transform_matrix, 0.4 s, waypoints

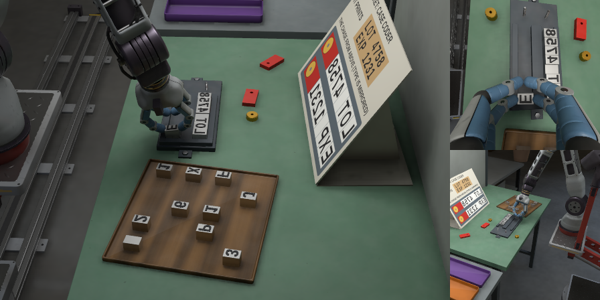R 677 55 53, 12 42 -90, 99 1 13, 0, tips 18 -10 143, 18 6 142, -18 21 146, -18 -20 146. Camera 857 -1201 927, -4 80 -60, 100 5 -1
matrix: -0.062 0.991 0.119 0.677 0.906 0.006 0.424 0.055 0.420 0.134 -0.898 0.053; gripper: 0.000; thumb: 0.018 -0.010 0.143; index: 0.018 0.006 0.142; middle: -0.018 0.021 0.146; ring: -0.018 -0.020 0.146

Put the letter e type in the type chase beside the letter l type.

matrix: -0.012 1.000 0.010 0.682 0.908 0.007 0.420 0.052 0.420 0.014 -0.907 0.045; thumb: 0.018 -0.009 0.143; middle: -0.018 0.007 0.142; ring: -0.018 -0.007 0.142
